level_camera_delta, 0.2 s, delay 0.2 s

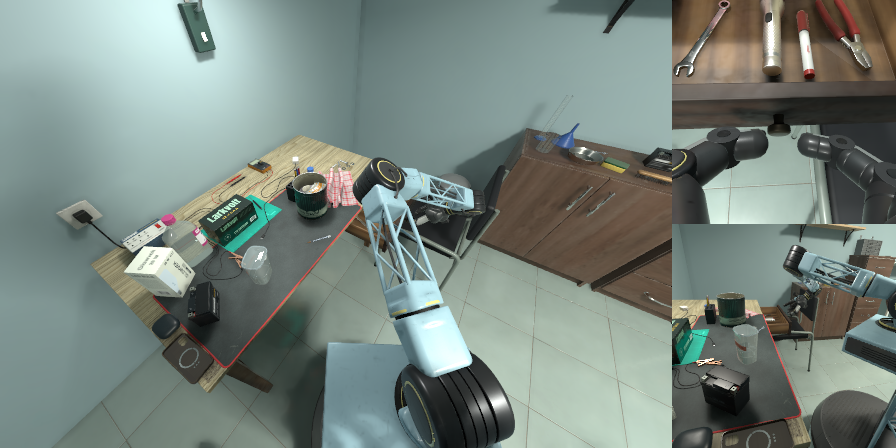R 377 790 758, -54 72 43, 62 -1 79, 25, tips 0 -26 158, 30 124 157, 0 22 160, -30 125 157. Base. Head 2 48. Camera 1499, 0 74 67, 100 0 0

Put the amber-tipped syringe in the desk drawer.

R485410491489500489490t500504498i500496503m500491497r500495504 B500500500 E500500
